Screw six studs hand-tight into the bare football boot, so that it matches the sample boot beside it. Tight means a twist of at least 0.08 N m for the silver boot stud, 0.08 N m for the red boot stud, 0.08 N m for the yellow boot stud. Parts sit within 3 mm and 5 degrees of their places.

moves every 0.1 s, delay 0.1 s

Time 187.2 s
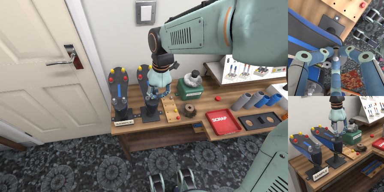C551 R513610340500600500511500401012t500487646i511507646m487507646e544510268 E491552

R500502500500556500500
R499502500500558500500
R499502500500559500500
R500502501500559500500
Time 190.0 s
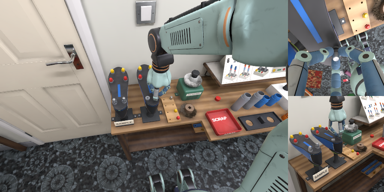C551 R513610340500600500571500430012t500486646i512506646m487507646e544510268 E491552

Rt500508496i489494494m508494495
R500502500500499500500t500503499i496498498m503498499
R500502500500498500500t500499500i501501500m499501500
R500502500500494500500t500497500i503501500m498502500
R500502500500487500500t500496500i503502500m497502500
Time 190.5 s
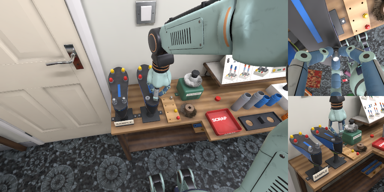C551 R513611340500600500573500431015t500485646i513507646m486508646e544510268 E491552

R500500500500470500500
R500499500500453500500i503502500
R500499500499444499500t500499500
R500499500499443499500t500499500
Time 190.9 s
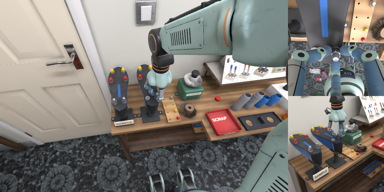C551 R513611340500600500597500477021t500482646i516509646m484509646e544510268 E491552

R500500500500442500500t500499500
R500500500500442501500
R500500500499444500500t500499500m499501500
R500500500499443500500
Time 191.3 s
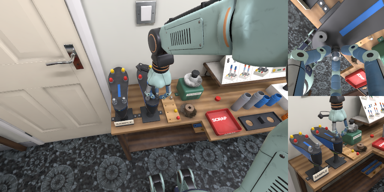C551 R513611340500600500581500559023t500481646i517510646m484509646e544510268 E491552

R500500500500443500500
R500500500500442500500
R500500500500443500500
R500500500499443500500
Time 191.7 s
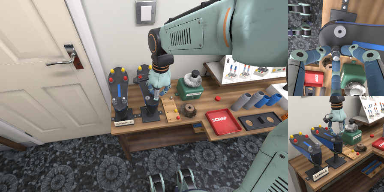C551 R513611340500600500508500600024t500480646i517510646m483510646e544510268 E491552

R500500500499444500500
R500500500500443500500
R500500500500442500500
R500500500500442500500
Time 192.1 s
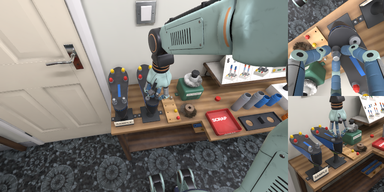C551 R513611340500600500430500572024t500480646i517510646m483510646e544510268 E491552

R500500501500443499500
R500500500500443499500
R500500500499444500500
R500500500499443500500
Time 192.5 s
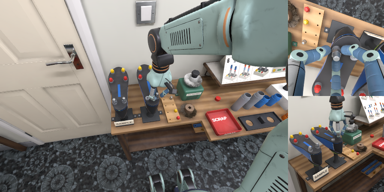C551 R513611340500600500400500495024t500480646i517510646m483510646e544510268 E491552

R500500500500443500500
R500500500500442500500
R500500500500443500500
R500500500500446500500
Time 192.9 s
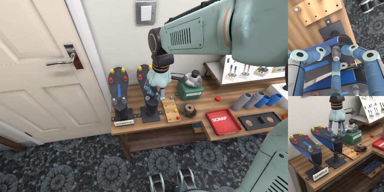C551 R513611340500600500439500421024t500480646i517510646m483510646e544510268 E491552

R500500500500467500500
R500500500500488500500
hold
hold
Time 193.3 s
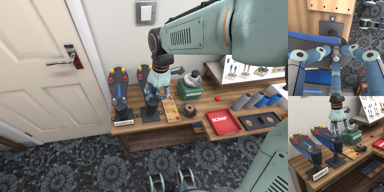C551 R513611340500600500475500403024t500480646i517510646m483510646e544510268 E491552

Rt500504500i496498500m504498500
hold
Rt500504500i496498500m504498500
R500500500500501500500t500504500i496498500m504497500
R500500500500503500500t500504500i496497500m504497500
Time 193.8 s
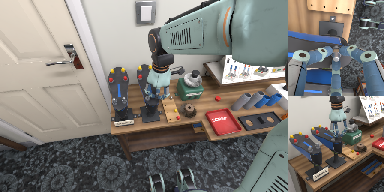C551 R513611340500600500474500403017t500484646i514508647m486509647e544510268 E491552

R500500500500508500500t500504500i500500499m500499500
R500500500500526500500t500502499i496498498m504497498
R500501500500546500500t500506496i490495494m510494494
R500501500500556500500t500510494i485492492m515491491
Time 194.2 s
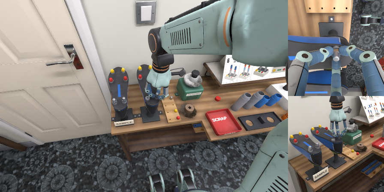C551 R513611340500600500457500410015t500486647i514508647m486508647e544510268 E491552

R500500500500557500500
R500500500500559500500m513492492
R500500500500559500500
R500499500501558500500
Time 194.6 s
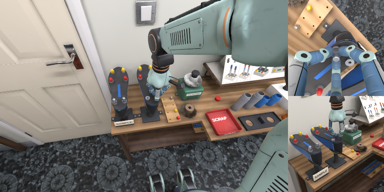C551 R513611340500600500404500473012t500486646i512507646m488508646e544510268 E491552

R500499500501558500500
R500500500500558500500
R500500501500557500500
R500499501500558500500
